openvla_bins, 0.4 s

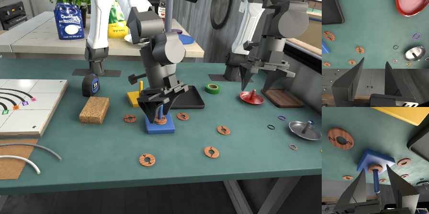R -9 25 611, 26 93 27, 65 -38 66, 58. L 272 -56 605, -9 93 34, 99 12 -7, 58. Camera 391, 7 -83 -55

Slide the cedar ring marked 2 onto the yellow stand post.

101 98 115 131 138 138 196 128 128 128 128 128 128 196
